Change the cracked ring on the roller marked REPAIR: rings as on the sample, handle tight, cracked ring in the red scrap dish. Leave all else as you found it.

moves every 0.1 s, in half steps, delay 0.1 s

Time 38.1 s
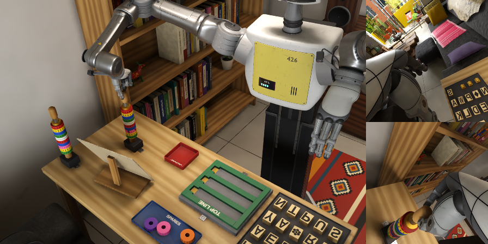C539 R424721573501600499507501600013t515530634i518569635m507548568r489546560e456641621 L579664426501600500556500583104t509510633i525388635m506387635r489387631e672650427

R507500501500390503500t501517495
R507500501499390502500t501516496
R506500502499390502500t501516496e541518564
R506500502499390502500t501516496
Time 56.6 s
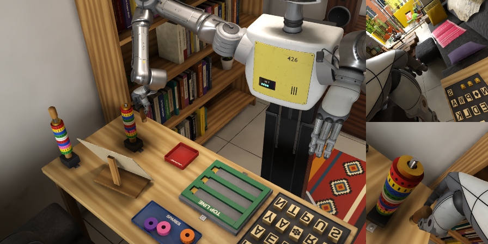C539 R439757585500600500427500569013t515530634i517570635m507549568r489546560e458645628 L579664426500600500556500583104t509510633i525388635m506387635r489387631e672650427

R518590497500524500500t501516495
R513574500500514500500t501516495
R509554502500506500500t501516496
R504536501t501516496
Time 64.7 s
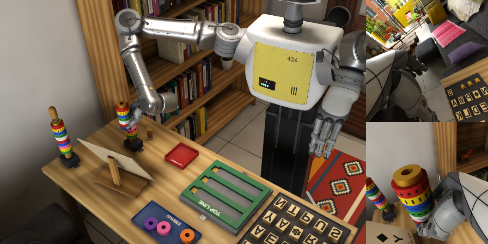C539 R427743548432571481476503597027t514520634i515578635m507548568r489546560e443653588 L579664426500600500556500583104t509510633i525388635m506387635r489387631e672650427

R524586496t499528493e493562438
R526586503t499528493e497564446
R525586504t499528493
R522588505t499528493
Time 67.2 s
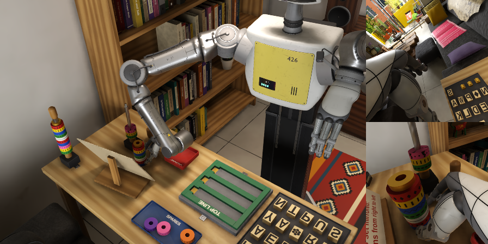C539 R439791548432571480475504597033t513516634i515582635m507548568r489546560e444691565 L579664426500600500556500583104t509510633i525388635m506387635r489387631e672650427

R539462534501500496500m500500507r500499506
R516448547502500491500m500500506r500499505e487446536
R493436556506500487500t500501500r500499503
R476430562507500482500m500500502r500499502
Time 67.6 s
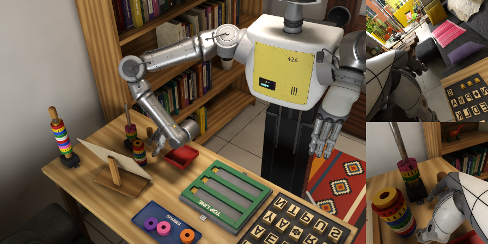C539 R447782555435574481476504597042t512511634i516590635m507547578r489544569e443685570 L579664426500600500556500583104t509510633i525388635m506387635r489387631e672650427

R469428567507500482500
R469430565505502484500
R470438560505502484500
R465458544504500488500
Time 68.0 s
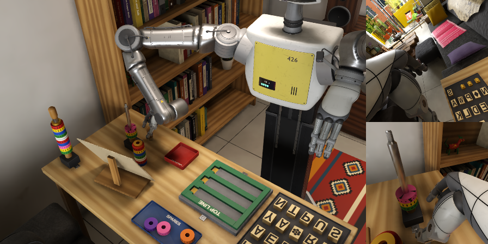C539 R441767569446582484476503597041t512511634i516590635m507547580r489543571e442664592 L579664427500600500556500583104t509510633i525388635m506387635r489387631e672650427

R457482525503500493500
R451506504
R446522490501500498500
R458524489
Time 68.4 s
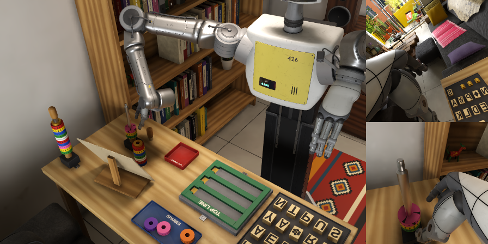C539 R432763575452587486477503597041t512511634i516590635m507547580r489543571e446655606 L580663427500600500556500583104t509510633i525388635m506387635r489387631e672650427

R473518492
R490508497
hold
hold
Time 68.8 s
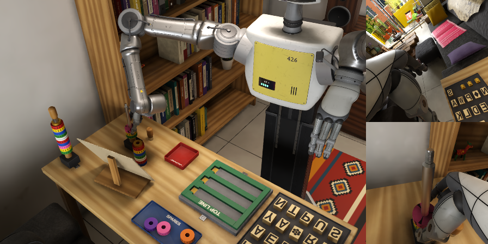C539 R425767573452587486477502597041t512511634i516590635m507547580r489543571e445656604 L579664426500600500556500583104t509510633i525388635m506387635r489387631e672650427

hold
hold
hold
hold
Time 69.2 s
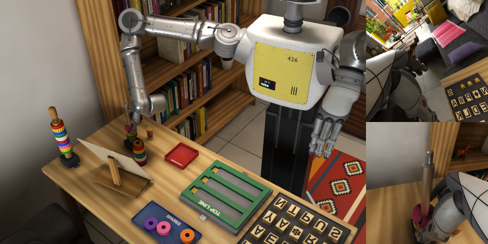C539 R425767573452587486477502597041t512511634i516590635m507547580r489543571e445656604 L579664426500600500556500583104t509510633i525388635m506387635r489387631e672650427

R503502503
hold
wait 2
R503500500500498500500t500502500i500497500
Rt501505500i500493500
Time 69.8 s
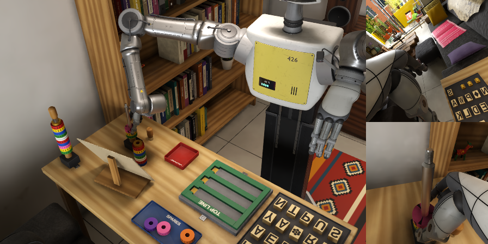C539 R425767573452587486477502597041t512511634i516590635m507547580r489543571e445656604 L579664426500600500556500583104t509510633i525388635m506387635r489387631e672650427

Rt501508500i500490500
Rt501509501i500489500
R504500501499502502500t501508501i500495500
Rt499497500i500498500
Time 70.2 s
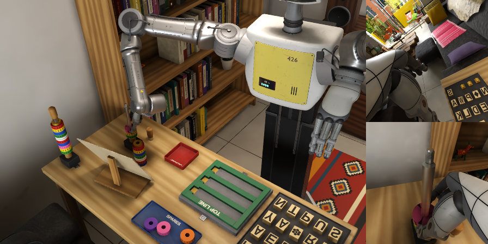C539 R425767573452587486476502597029t513519634i516581636m507547580r489543571e445656604 L579664426500600500556500583104t509510633i525388635m506387635r489387631e672650427

Rt500502499i501492499m500500499r500500499
Rt500510498i502485497m500500496r500500497
Rt501515497i502482496
Rt501514497m500500497r500500497
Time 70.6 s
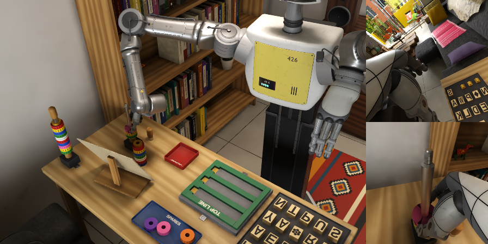C539 R425767573452586486477503597029t513519634i516580636m507547579r489543570e445656604 L579664426500600500556500583104t509510633i525388635m506387635r489387631e672650427

R503496500t501517497i502480496m500500497r500500497
R504484501t501516498m500500497r500500497
R504464501t501516498m500500497r500500497
R504436501t501516497m500500497r500501497e512466520
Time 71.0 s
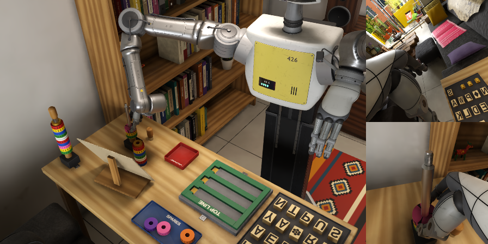C539 R424765573452587486477503597027t514520634i516579636m507547574r489543566e446655605 L579664426500600500556500583104t509510633i525388635m506387635r489387631e672650427

R503414500t501517497m500500497r500501497
R503398500t501517497m500500497
R504392501t501517497m500501497r500501498
R503388500t501517497
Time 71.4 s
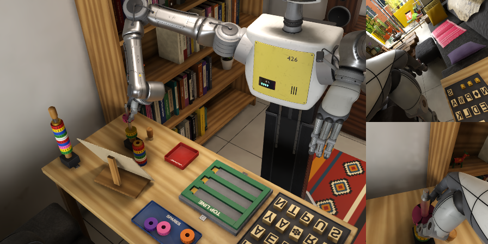C539 R425748573452587486477503597027t513520634i516578636m507547570r489544562e452646616 L579664426501600500556500583104t509510633i525388635m506387635r489387631e673650427

R504392498t501517497r500501499
R510412498502502501500t501517497r499502499
R519438495502504501500t501517497
R532480489500508500500t501517497
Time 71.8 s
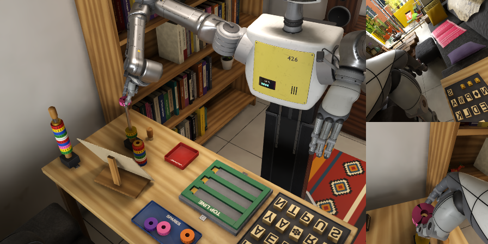C539 R425726573452587486477503597028t513519634i516578636m507548568r489546560e460642629 L579664427500600500556500583104t509510633i525388635m506387635r489387631e672650427

R545518482500512500500t501517497
R559552478500516500500t501517497
R568574473500520500500t501517497e438522379
R575582470500520500500t501517497
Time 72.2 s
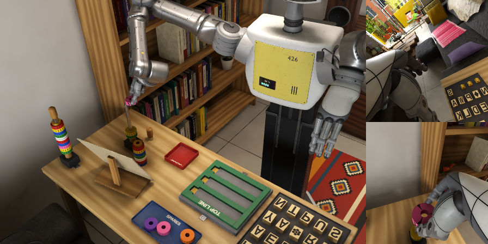C539 R434728569451587490485503599028t513519634i516578636m507548568r488547560e455642620 L579664427500600500556500583104t509510633i525388635m506387635r489387631e672650427

R575580470500520500500t501517497
R578582473501520498500t501517497
R575582473500520497500t501517497
R575584473500520497500t501517497
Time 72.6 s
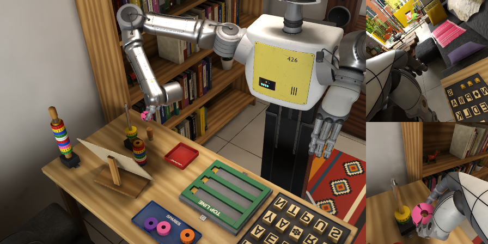C539 R449745563449586498500502600028t513519634i516578636m507548568r488547560e444652594 L579664426500600500556500583104t509510633i525388635m506387635r489387631e672650427

R577584472500520497500t501517497e490580394
R575582470498520499500t501517497
R575582470498520499500t501517497
R573582474500520497500t501518497i502482496
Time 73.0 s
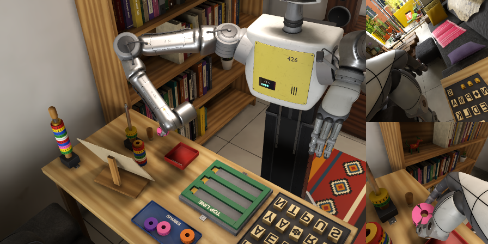C539 R465763558449586506515502599028t513519634i516578636m507548568r488547560e441670571 L579664426500600500556500583104t509510633i525388635m506387635r489387631e672650427

R563576476498518499500t501518497
R543564485498512499500t501517497
R523550493t501517497
R510528498t501517497
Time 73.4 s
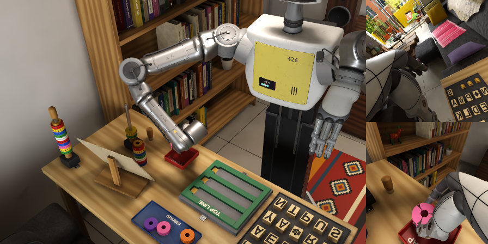C539 R477779553451586512528502596028t513519634i516578636m507548568r488547560e445687558 L579664426500600500556500583104t509510633i525388635m506387635r489387631e672650427

R503510500498500499500t501517497
Rt501517497
Rt501517497
R504502501t501517497
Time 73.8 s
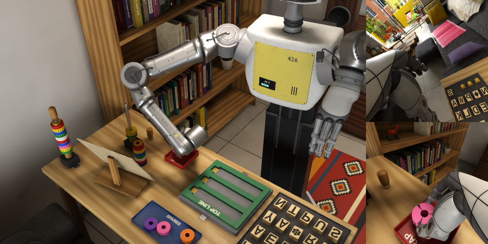C539 R478783553451587512528502596028t513519634i516578636m507548568r488547560e446690558 L579664426500600500556500583104t509510633i525388635m506387635r489387631e672650427

R504514501t501517497
R503528503t501517497
R503536503t501517497
R503538500t501517497
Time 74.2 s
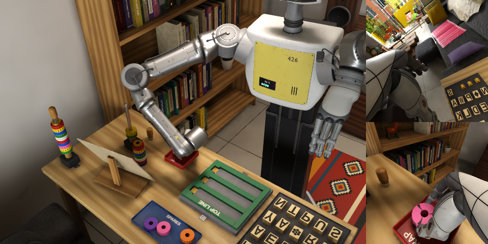C539 R478786553452587512528502596028t513519634i516578636m507548568r488547560e446692558 L579664426500600500556500583104t509510633i525388635m506387635r489387631e672650427

R504530501t501517497
R504520501t501517497
R504510501t501517497
Rt501517497
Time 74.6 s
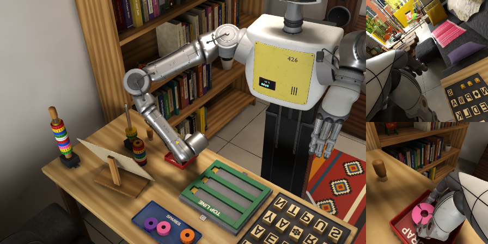C539 R478792553451587512528502596028t513519634i516578636m507548568r488547560e447696557 L579664426500600500556500583104t509510633i525388635m506387635r489387631e672650427

Rt501517497
Rt501517497
Rt501513498i501486497
R502502501500498500500t500504499i500495499
Rt500499500i500501500e500492490
hold
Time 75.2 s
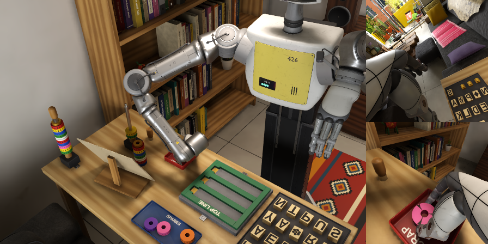C539 R478793553452587512528502596029t513518634i516578636m507548568r488547560e447696557 L579664426500600500556500583104t509510633i525388635m506387635r489387631e672650427

R503498500i500501500
R504484501t500499500i500501500
R503468500t500498500i501503500
R504454498t499494500i500508500m500499504r500499503
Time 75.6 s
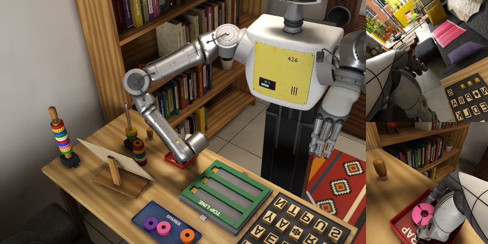C539 R478791553452587512528503596032t513517634i516580636m507548568r488547560e447695556 L579664426500600500556500583104t509510633i525388635m506387635r489387631e672650427

R503446493t499493500i500510500m500498507r501497507
R502448476500498500500t499496500m500498508r501497507
R501458454502494501500t500499500i500503500m500500507r500498507
R501474429502490501500t500501500m500501505
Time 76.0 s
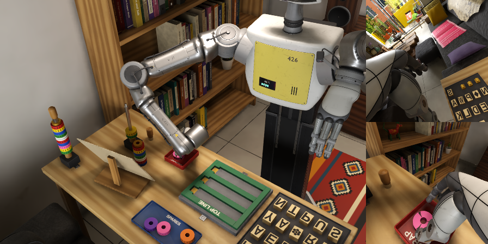C539 R478780550452587511527503596042t512510634i516590636m507546575r489544566e446687556 L579664427500600500556500583104t509510633i525388635m506387635r489387631e672650427

R498490406499486502500r500500503
R499496396499482502500
R500496395500482500500m500500501
R501496396500482500500
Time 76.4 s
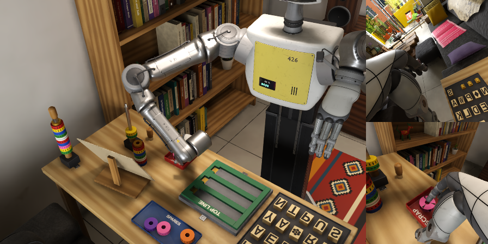C539 R477777531451587506517503598042t512511634i516591636m507547579r489543571e449686544 L579664426501600500556500583104t509510633i525388635m506387635r489387631e672650427

R500498398499482502500
R499498396499482502500
R500496395499484502500
R500496395499482502500
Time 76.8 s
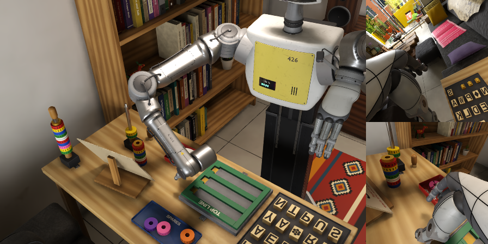C539 R476776511450587501506502600042t512511634i516591636m507547580r489543571e456685529 L579664426501600500556500583104t509510633i525388635m506387635r489387631e672650427

R499496396497482500500
R499496396497482500500
R499496396499482502500
R499498396499482502500
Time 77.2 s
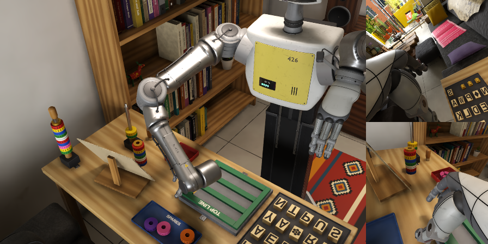C539 R475775485451587494492502600042t512511634i516591636m507547580r489543571e466685516 L579664426501600500556500583104t509510633i525388635m506387635r489387631e672650427

R499498399497482500500
R493506413497484500500
R488518432497488500500
R485528457497492500500
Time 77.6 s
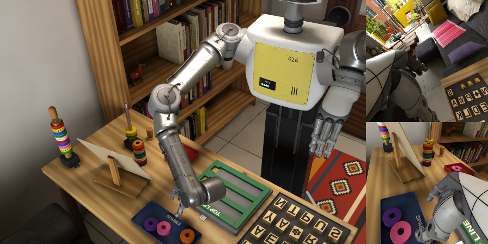C539 R474775463452587489481502598042t512511634i516591636m507547580r489543571e477685506 L579664426500600500556500583104t509510633i525388635m506387635r489387631e672650427

R483532479
R489522494
R497508503499498502500
R502500504
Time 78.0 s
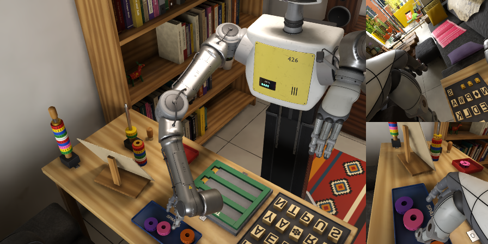C539 R471780456452587487478502597042t512511634i516591636m507547580r489543571e482689503 L579664426500600500556500583104t509510633i525388635m506387635r489387631e672650427

R503500503
R502502501
R493512502
R484524500
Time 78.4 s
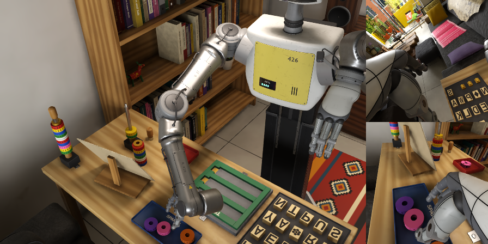C539 R471781456452587486477503597042t512511634i516591636m507547580r489543571e481689503 L579664426500600500556500583104t509510633i525388635m506387635r489387631e672650427

R477538500
R472546500
R480542502
R492530501
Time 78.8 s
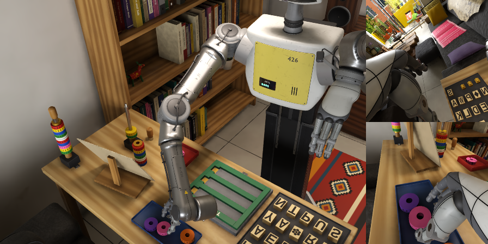C539 R465788456452587487477502597042t512511634i516591636m507547580r489543571e483695503 L579664426500600500556500583104t509510633i525388635m506387635r489387631e672650427

R499516502
hold
hold
hold
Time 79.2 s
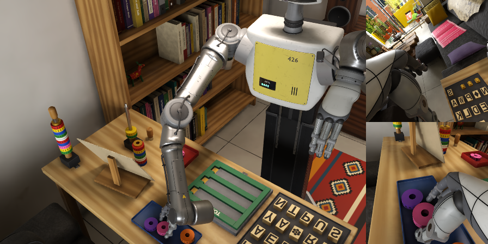C539 R463793455452587486477502597042t512511634i516591636m507547580r489543571e485698503 L579664426500600500556500583104t509510633i525388635m506387635r489387631e672650427

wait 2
R506500502500498500500t500501500i500498500
Rt501504500i500494500
R503498503t501508500i500491500
R503498503500502500500t502509500i500490500
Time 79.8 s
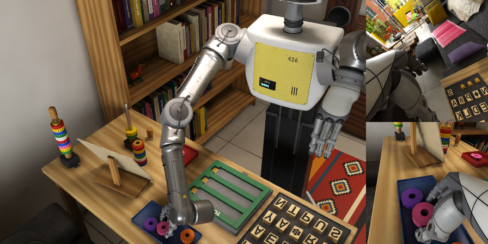C539 R464793455452587486476503597039t512512634i516588636m507547580r489543571e485698503 L579664426500600500556500583104t509510633i525388635m506387635r489387631e672650427

Rt501508500i500495499
R503500503t501503500
Rt500501500i501492499m500500499
Rt500507499i502485498m500500497r500500497
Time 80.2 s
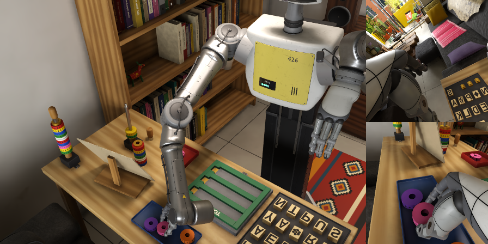C539 R464793455452587486477502597029t513519634i516582635m507547580r489543571e485698503 L579664426500600500556500583104t509510633i525388635m506387635r489387631e672650427

Rt500514497i502481496m500500496
Rt501516497i501485497r500500497
R503498503t501519496i501483496m500500497r500500497
R503484503t501519497m500500497r500500497
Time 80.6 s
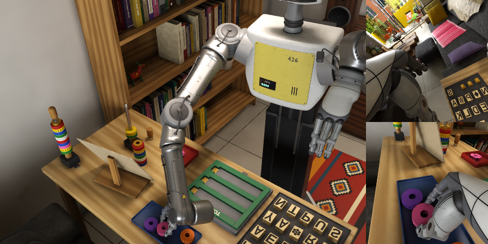C539 R464793455452587486477503597028t513518634i517577635m507547576r489543568e485698503 L579664426500600500556500583104t509510633i525388635m506387635r489387631e672650427

R505468504t501518497m500500497r500500497
R504456508t501518497m500500497r500501497
R501452518t501518497m500500497r500501497
R498450544t501518497m500500497r500501497
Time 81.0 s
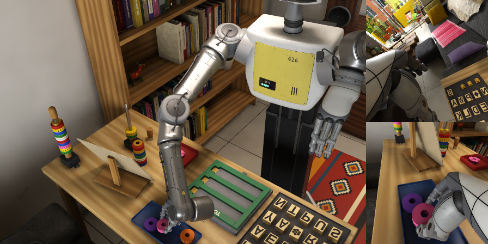C539 R464788455452587486476503597028t513518634i516577635m507547573r489544565e482693504 L579664426500600500556500583104t509510633i525388635m506387635r489387631e672650427

R495448570t501518497m500500497r500501498
R491446588t501518497m500501498
R490446595t501518497m500501498r500502499
R492446596t501518497m500501499
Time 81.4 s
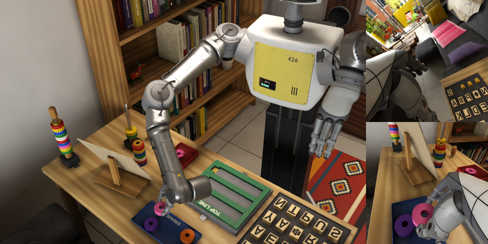C539 R462775469452587485476503597028t513518634i516577635m507547569r489545561e468682513 L579664426500600500556500583104t509510633i525388635m506387635r489387631e672650427

R492444596t501518497
R492446596t501518497
R492446596t501518497
R489446596t501518497
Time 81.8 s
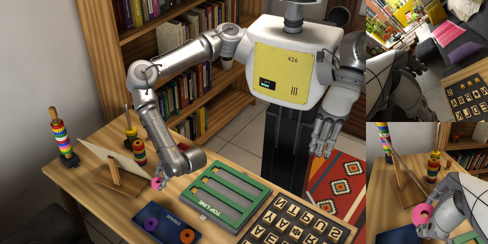C539 R460763489452587485476504597028t513518634i516577635m507548568r489547560e456670527 L579664426500600500556500583104t509510633i525388635m506387635r489387631e672650427

R486446597t501518497
R482448596t501518497
R479450596502502501500t501518497
R475450595t501518497e479456591
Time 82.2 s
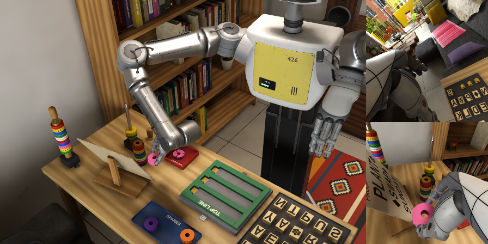C539 R456751510453587485476503597028t513518634i516577635m507548568r489547560e448659545 L579664426500600500556500583104t509510633i525388635m506387635r489387631e672650427

R472452596t501518497e484454597
R465454595t500518497e490458605
R460458594t500518497e496462610
R457458591t500518497
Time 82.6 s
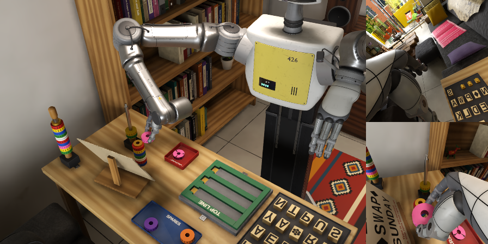C539 R449741530452587485476504597028t513518634i516577635m507548568r489547560e444649568 L579664426500600500556500583104t509510633i525388635m506387635r489387631e672650427

R455460592t500518497
R452462592t500518497
R450462591t500518497
R451460589t500518497
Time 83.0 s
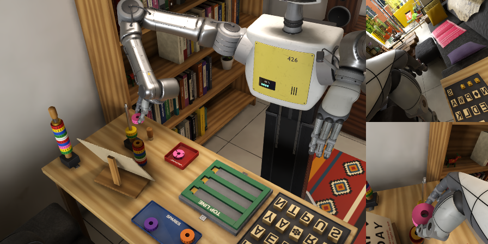C539 R438732550453587485476503597028t513518634i516577635m507548568r489547560e447642597 L579664426500600500556500583104t509510633i525388635m506387635r489387631e672650427

R451462586t500518497
R457472576t500518497
R467486561t500518497
R480508538t500518497
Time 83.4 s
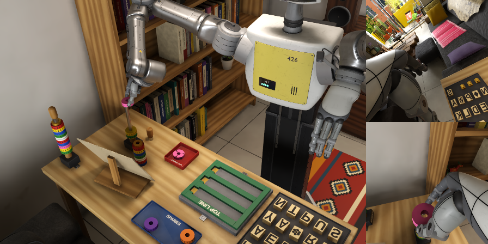C539 R428724568453587486477503597028t513518634i516577635m507548568r489547560e458641625 L579663427500600500556500583104t509510633i525388635m506387635r489387631e672650427

R491524518t500518497
R499520504t500518497
Rt500518497
Rt500518497
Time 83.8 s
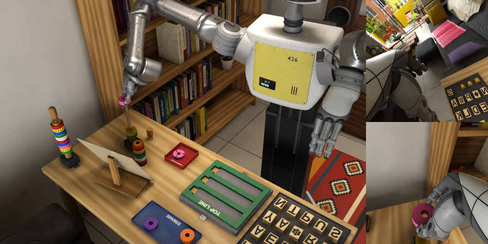C539 R424727574452587486477503597028t513518634i516577635m507548568r489547560e461642630 L579664426500600500556500583104t509510633i525388635m506387635r489387631e672650427

Rt500518497
Rt500518497
Rt500518497
R502506501t500518497
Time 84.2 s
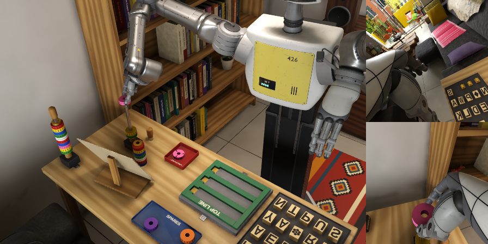C539 R424727574452587486477503597028t513518634i516577635m507548568r489547560e460642630 L579664427500600500556500583104t509510633i525388635m506387635r489387631e672650427

R503516503t500518497
R504522501t500518497
R504524501t500518497
R504526501t500518497
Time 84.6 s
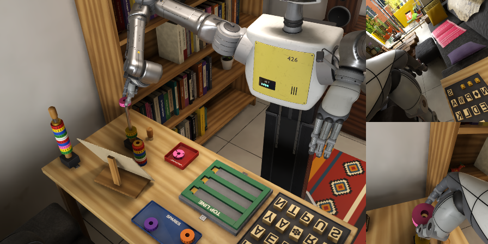C539 R424730574452587486477503597028t513518634i516577635m507548568r489547560e459642628 L579664426500600500556500583104t509510633i525388635m506387635r489387631e672650427

R504528501t500518497
R504536501t500518497
R503552503t500518497
R503562503t499518497e465512436
